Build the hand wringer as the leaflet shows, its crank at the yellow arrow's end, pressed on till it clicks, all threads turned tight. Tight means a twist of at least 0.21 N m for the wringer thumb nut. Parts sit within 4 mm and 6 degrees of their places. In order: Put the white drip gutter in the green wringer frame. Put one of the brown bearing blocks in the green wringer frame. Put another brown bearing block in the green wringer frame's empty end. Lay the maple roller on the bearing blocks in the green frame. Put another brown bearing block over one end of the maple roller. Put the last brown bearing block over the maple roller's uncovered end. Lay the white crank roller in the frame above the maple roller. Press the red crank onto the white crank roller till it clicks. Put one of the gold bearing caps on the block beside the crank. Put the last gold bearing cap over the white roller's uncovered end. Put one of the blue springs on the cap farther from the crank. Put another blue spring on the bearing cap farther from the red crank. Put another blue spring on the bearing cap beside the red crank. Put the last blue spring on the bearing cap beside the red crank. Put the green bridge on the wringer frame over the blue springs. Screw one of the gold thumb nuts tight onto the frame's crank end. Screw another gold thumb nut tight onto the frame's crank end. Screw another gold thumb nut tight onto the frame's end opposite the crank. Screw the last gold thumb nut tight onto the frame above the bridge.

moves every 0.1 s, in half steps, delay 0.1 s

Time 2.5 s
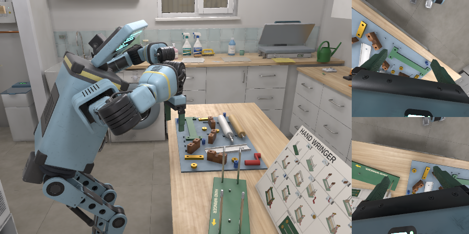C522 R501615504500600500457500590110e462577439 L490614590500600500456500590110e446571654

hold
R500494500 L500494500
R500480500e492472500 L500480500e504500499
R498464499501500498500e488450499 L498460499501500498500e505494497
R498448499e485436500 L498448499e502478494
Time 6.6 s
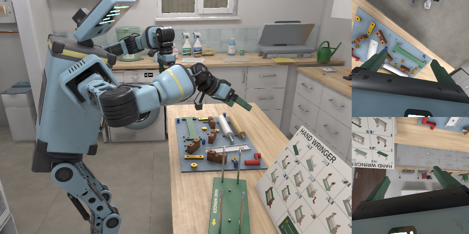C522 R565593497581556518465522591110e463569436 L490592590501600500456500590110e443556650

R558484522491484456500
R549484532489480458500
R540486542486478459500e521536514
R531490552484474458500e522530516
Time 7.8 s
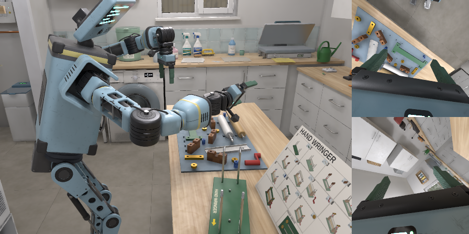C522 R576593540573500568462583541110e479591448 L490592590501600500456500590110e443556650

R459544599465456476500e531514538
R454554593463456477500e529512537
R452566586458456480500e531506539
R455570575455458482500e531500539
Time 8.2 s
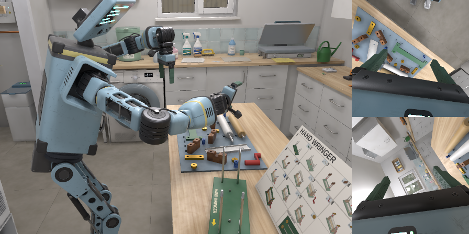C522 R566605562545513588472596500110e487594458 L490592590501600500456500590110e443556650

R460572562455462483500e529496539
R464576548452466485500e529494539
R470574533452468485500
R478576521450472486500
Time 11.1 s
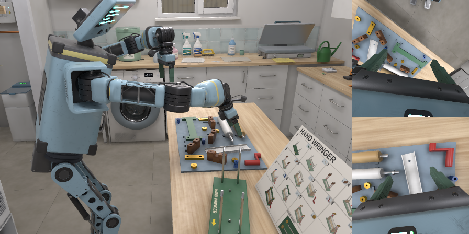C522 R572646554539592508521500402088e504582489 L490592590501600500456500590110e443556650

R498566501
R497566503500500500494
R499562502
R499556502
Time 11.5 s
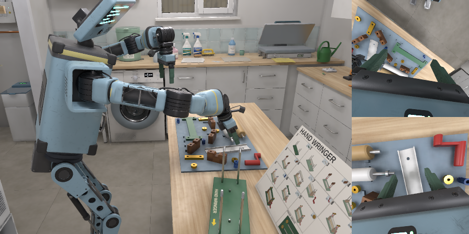C522 R571660555539592508521499402069e504588492 L490592590501600500456500590110e443556650

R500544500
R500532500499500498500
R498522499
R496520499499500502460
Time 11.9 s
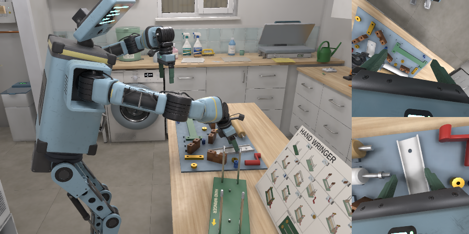C522 R571668555540591507521499402069e503592494 L490591590501600500456500590110e443556649

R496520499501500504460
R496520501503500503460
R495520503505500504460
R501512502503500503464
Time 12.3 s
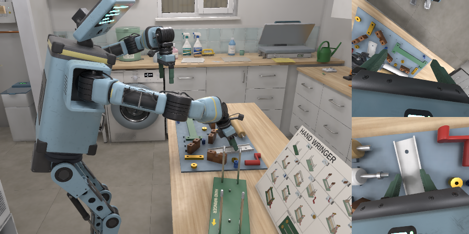C522 R571669555540591506521497402036e503593495 L490592590501600500456500590110e443556650

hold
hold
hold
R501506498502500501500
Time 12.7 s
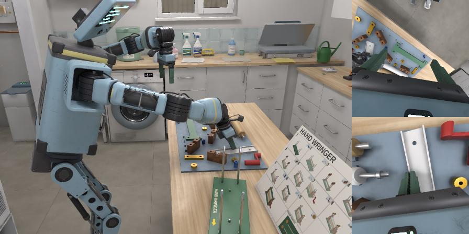C522 R571670555539592507521498402003e503593495 L490592590501600500456500590110e443556650

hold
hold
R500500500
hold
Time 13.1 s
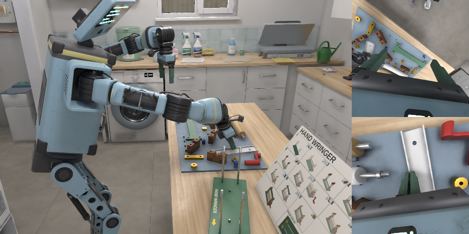C522 R571670555539592508521499402003e503593495 L490592590501600500456500590110e443556650

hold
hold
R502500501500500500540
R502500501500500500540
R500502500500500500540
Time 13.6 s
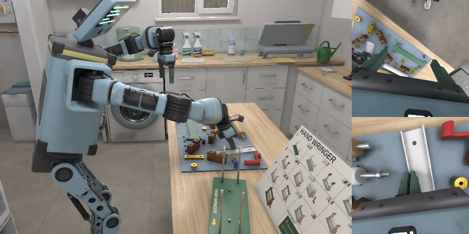C522 R571670555539592508521499402013e503593495 L490592590501600500456500590110e443556650

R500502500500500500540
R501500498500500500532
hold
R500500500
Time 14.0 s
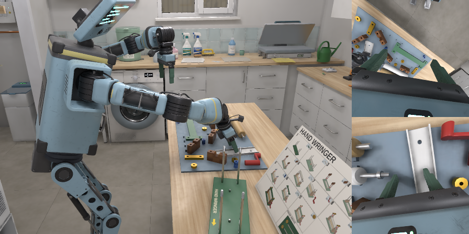C522 R571670555539592508521499402070e503593495 L490592590501600500456500590110e443556650

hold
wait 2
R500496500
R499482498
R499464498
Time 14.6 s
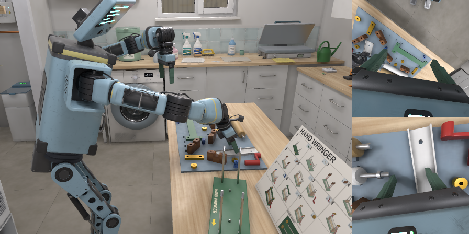C522 R571670555539592508521499402073e503593495 L490592590501600500456500590110e443556650

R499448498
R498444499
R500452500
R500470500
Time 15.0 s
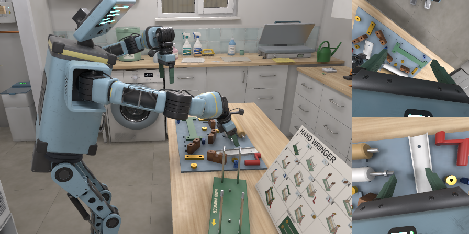C522 R571660555540591508521499402073e503589491 L490592590501600500456500590110e443556650

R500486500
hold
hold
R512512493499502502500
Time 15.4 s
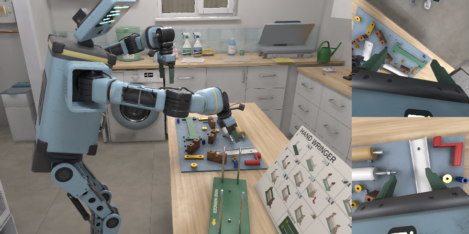C522 R571656555540592508521499402073e503587491 L490592590501600500456500590110e443556650

R525524484498504506496
R534534476500506506500
R538538473500506506497
R535542477498504506500
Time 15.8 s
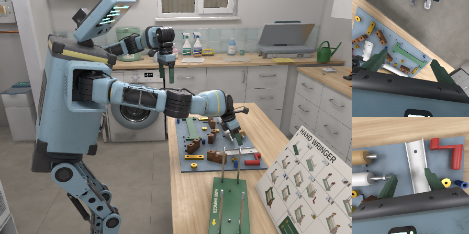C522 R575660552537593506518499402069e504589494 L490592590501600500456500590110e443556650

R528540483499504504500
R515536490
R505530495
R501518498
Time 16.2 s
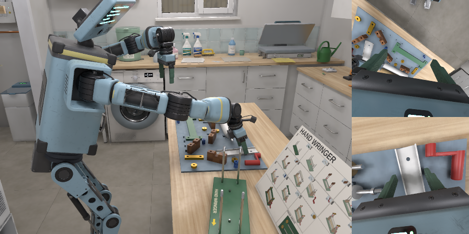C522 R581669548533594505516500401068e504594501 L490592590501600500456500590110e443556650

hold
hold
R500500500500500500460
R500500500500500500460
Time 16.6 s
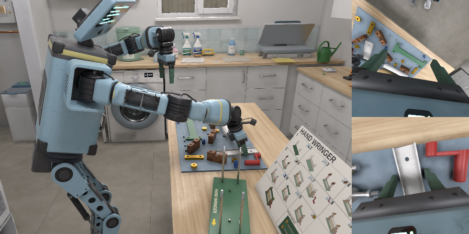C522 R581671548534594505516500401068e503595501 L490592590501600500456500590110e443556650

R500500500500500500460
R500500500500500500490
R500500500500500500490
R500500500500500500490
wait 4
R500480500 L489500516e491490518
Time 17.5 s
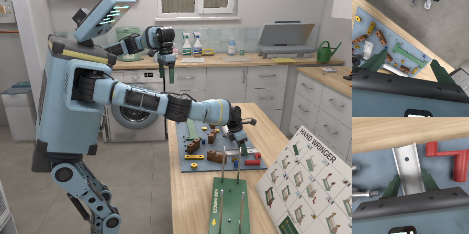C522 R581671548534594505516500401053e503595501 L490592590501600500456500590110e443556650

R500458500 L478500535e479480540
R495432495500498500500 L463500558e469486562
R486416484499492502500 L453500574e459492576
R474408460499484502500 L444500590499500502500e440484589
